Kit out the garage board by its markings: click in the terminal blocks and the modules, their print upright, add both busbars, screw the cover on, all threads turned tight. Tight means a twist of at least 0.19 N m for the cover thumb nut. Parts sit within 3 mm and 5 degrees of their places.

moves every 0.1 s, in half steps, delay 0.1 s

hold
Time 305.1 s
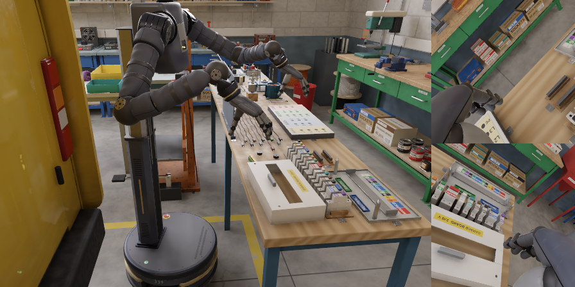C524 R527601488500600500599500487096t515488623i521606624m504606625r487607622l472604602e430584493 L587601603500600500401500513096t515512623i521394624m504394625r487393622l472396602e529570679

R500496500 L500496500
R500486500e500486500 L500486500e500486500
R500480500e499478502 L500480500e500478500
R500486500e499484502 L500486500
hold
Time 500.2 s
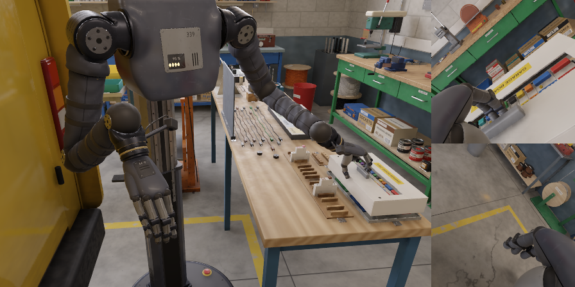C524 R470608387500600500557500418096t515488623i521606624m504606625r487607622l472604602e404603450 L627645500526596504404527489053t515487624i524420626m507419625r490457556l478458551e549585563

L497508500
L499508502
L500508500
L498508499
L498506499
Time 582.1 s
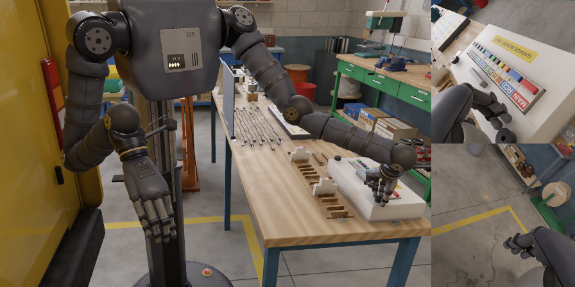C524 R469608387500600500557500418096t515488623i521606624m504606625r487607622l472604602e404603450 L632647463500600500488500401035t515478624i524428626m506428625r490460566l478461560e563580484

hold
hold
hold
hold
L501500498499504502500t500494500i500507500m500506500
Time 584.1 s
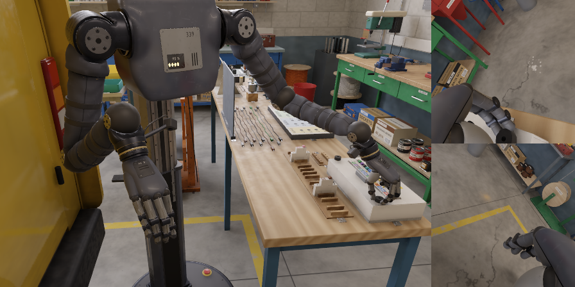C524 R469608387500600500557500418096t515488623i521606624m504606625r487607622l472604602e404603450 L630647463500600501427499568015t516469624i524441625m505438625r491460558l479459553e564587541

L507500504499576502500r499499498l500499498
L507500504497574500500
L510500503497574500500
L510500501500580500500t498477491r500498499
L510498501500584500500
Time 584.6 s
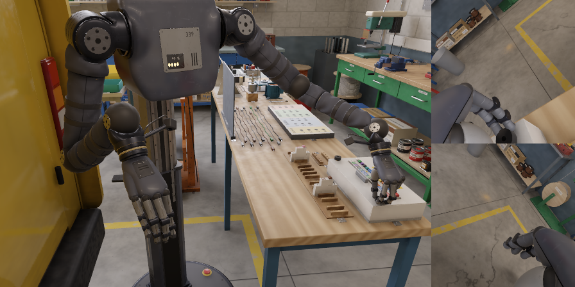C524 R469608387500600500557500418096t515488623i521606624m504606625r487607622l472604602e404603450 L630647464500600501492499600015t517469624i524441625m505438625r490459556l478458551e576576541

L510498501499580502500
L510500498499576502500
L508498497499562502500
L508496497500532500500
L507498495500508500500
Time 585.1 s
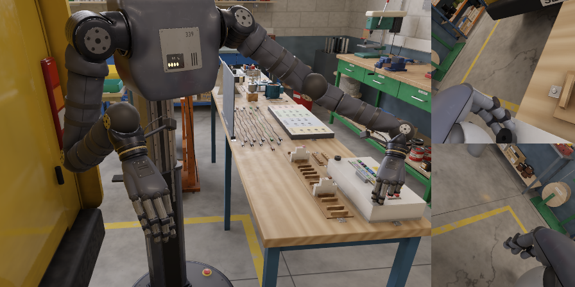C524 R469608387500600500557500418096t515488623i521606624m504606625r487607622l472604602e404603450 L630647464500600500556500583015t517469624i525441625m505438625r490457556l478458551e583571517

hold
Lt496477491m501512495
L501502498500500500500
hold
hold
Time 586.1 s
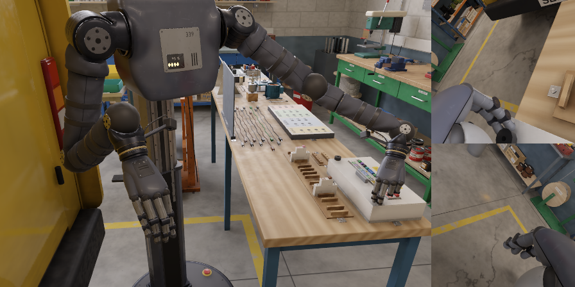C524 R469608387500600500557500418096t515488623i521606624m504606625r487607622l472604602e404603450 L631647464501600500551499586018t514471624i524440625m507437625r490457556l478458551e583571517

L507500498500416500500t500502500i500497500m500497500
L503498500500410500500t500503500i500496500m500496500
L503498500498414499500t501507500i500490500m500494500r500501502l500500503
R500500500 L502498501498420499500t501505500i499490499r500502506l500501504e474510554
L500498500497424500500i499494500r500502505l501503504
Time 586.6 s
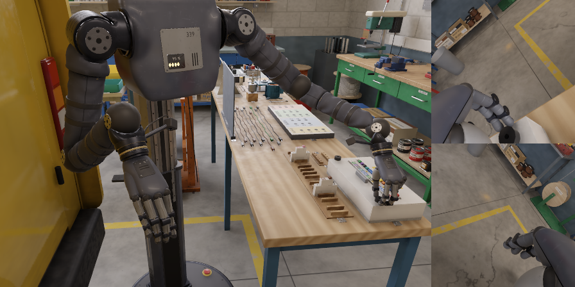C524 R469608387500600500556500417096t515488623i521606624m504606625r487607622l472604602e404603450 L632647464500600501478499597031t514477624i525431625m507431625r490458557l478458552e576576540

L498500496497426500500m499498500r500503504l501502505
L498500496500424500500r500502503l500500503e456542496
L500500497500416500500i500501500r500501503l500500503
R498500499 L500500500500410500500
L500500500501404498500r500500502
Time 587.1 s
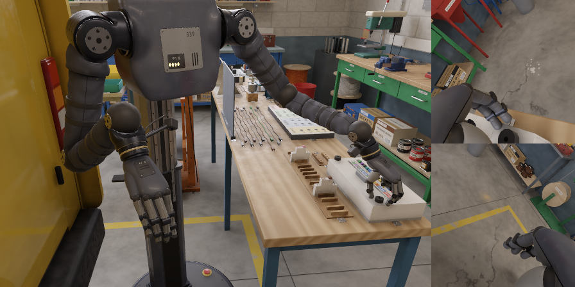C524 R470608387500600500557500418096t515488623i521606624m504606625r487607622l472604602e404603450 L631647463500600500418500557035t515478624i524428625m506428625r490461564l478460558e566585542

L500502500503400500500r500499501l500500501
L501502498502400501500r500499501
L501502498502400501500r500499501
L498502499502400501500e493500389
L497500497502400501500
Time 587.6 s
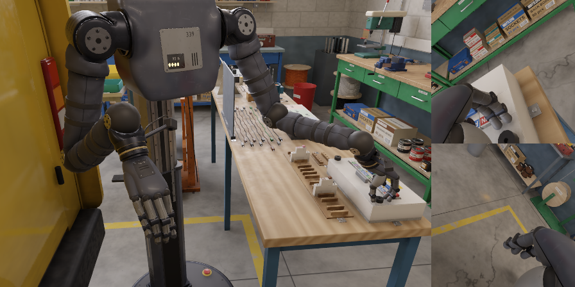C524 R469608387500600500557500418096t515488623i521606624m504606625r487607622l472604602e404603450 L632647464500600499405500468035t515478624i524428625m506428625r490460565l478460560e553597519

L498500499503400503500
L497500497503418503500
L495500496503458503500
L496500499
hold
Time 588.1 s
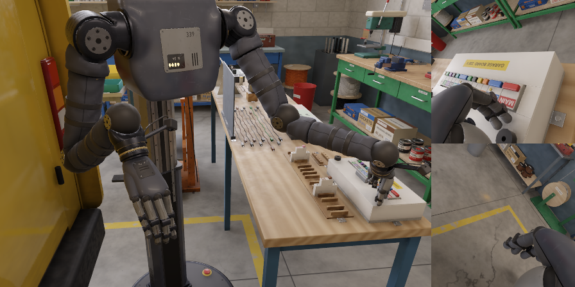C524 R469608387500600500557500418096t515488623i521606624m504606625r487607622l472604602e404603450 L632647463500600500445500417035t515478624i524428625m506428625r490460566l478460560e556591495

hold
hold
L500500497500504500500t500498500i500503500m500503500
L500500497500512500500t500489500i500511500m500512500
L500500500500536500500i500512500
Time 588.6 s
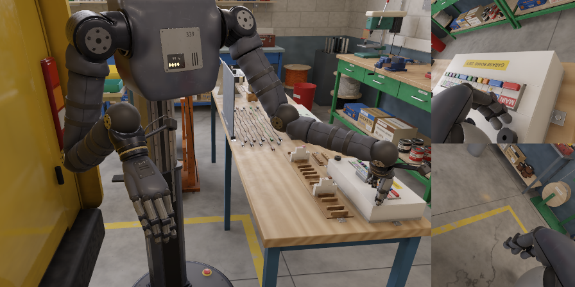C524 R469608387500600500557500418096t515488623i521606624m504606625r487607622l472604602e404603450 L631647463500600500443500418033t515477624i524430625m506429625r490460566l478460560e556591495

L500500503500562500500t500490500i500508500m500507500
L500500503500586500500t500501500m500502499e488530597
L500502503500600500500t500491497i499503498m500505497r500500499l501500499
L500502503499606502500t500481494i498508497m500509496r500500497l501500497
L500500500497608500500t501474490i498511496m500511495e523484617
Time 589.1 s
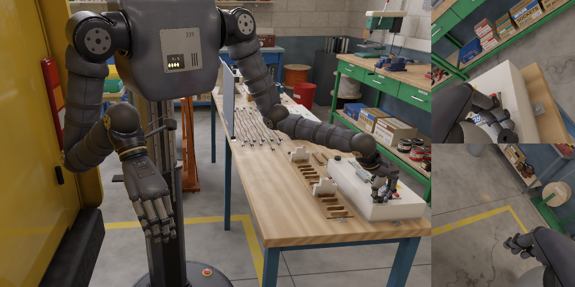C524 R469608387500600500557500418096t515488623i521606624m504606625r487607622l472604602e404603450 L631647464500600501403500476018t517471624i524439625m506438625r490460565l479460559e553597515

L501500498497608500500t500475491r500500497
L503500500497606500500t498475491i498511496m500511496r500500497l500500498
L501498498497598500500t496476491l500500498
L501498498499590502500r500500497l501499498
L501500498499584502500t493477491i498512496r500500497l501499498
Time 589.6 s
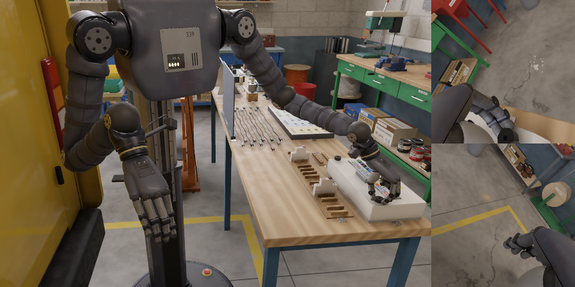C524 R469608387500600500557500418096t515488623i521606624m504606625r487607622l472604602e404603450 L631647463500600501426499567015t521469624i523439625m506439625r490460561l479460555e564587541

L503498500499578502500
L502498501499574502500t490477491r500499498l500500498
L502498501498574499500
L502498501498578499500t486478491m500507497l500500498
L500498500499562502500t484478491r499499499l500499499
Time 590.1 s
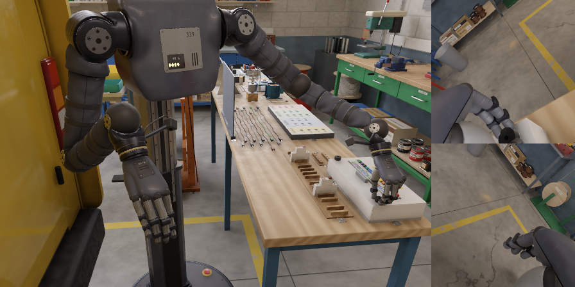C524 R469608387500600500556500417096t515488623i521606624m504606625r487607622l472604602e404603450 L631647463501600501488499599012t526467623i523438625m505442624r491459558l479460552e576576541

L500496500499532502500
R502500501
L503496500t481481492r500499499l500499499
R499500502
hold
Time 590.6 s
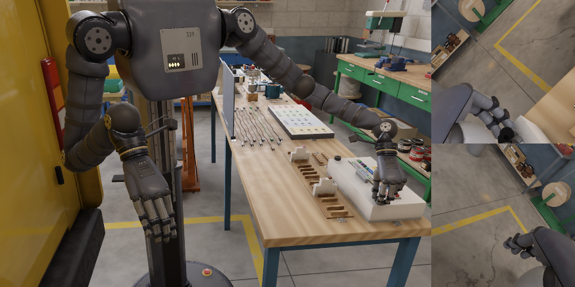C524 R469608387500600500557500418096t515488623i521606624m504606625r487607622l472604602e404603450 L631647464500600500508500600010t527465623i523438625m505442624r490458556l478458551e579575535

L501496498t491491497i499507498m501504498
Lt501500500i500500501m500501500r500500501l500501501
L500494497t500501500i500498500m500498500
L498492499t498503500i500498499m500497500
L497476500t497503500i500496499m500495500
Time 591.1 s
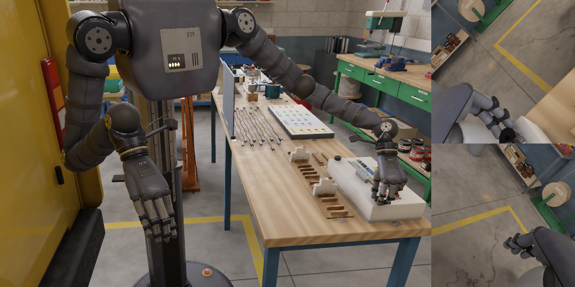C524 R470608387500600500557500418096t515488623i521606624m504606625r487607622l472604602e404603450 L631647463500600500509500600014t530467623i524437626m504440625r490458557l478459552e579575535

L494454500t494508501i500492500m500490500r500501502l501500501
L482434500t491518501i500485500m501482500r500501504l500500501
L463418497t491524501i500479500m501476501l501502505
L456420496t493520501i500482500m501481501l500501504e510460556
L462440499t496511500m501489500r500500502l500501502
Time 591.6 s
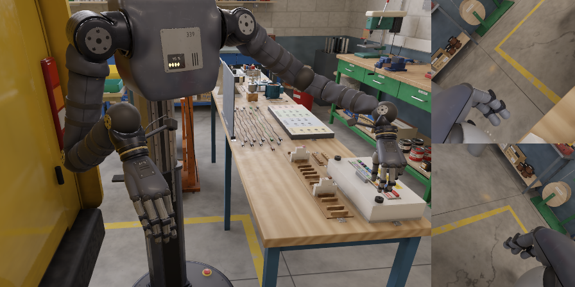C524 R469608387500600500557500418096t515488623i521606624m504606625r487607622l472604602e404603450 L626630463501600500509500600056t519488624i524417625m505417625r490459561l478460555e580570544

L474466499t497504500r500500502l500500502
L490486497
R501500498 Lt499501500r500500502
Lr500500502l500500502
Lr500500502
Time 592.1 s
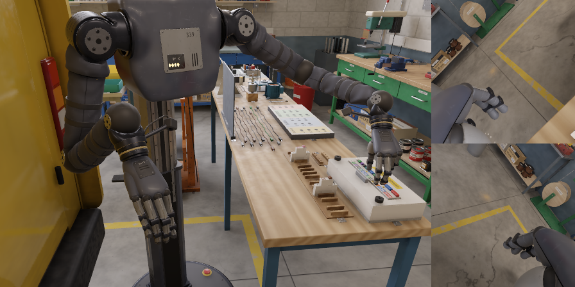C524 R469608387500600500557500418096t515488623i521606624m504606625r487607622l472604602e404603450 L621624462500600500509500600070t515496625i524411625m506411625r490459563l478460558e581565550

Lr500500502
Ll501500501
Lr500501501
hold
hold
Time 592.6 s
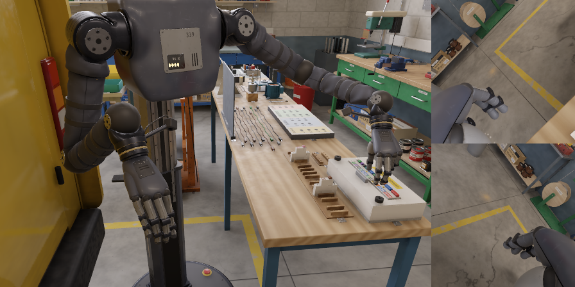C524 R469608387500600500557500418096t515488623i521606624m504606625r487607622l472604602e404603450 L621624462500600500509500600070t515496625i524411625m506411625r490460566l479460560e581565549

hold
hold
hold
hold
hold
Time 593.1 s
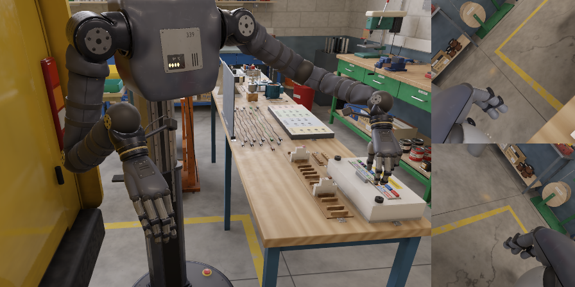C524 R469608387500600500557500418096t515488623i521606624m504606625r487607622l472604602e404603450 L621624462500600500509500600070t515496625i524411625m506411625r490460566l479460560e581565549

done
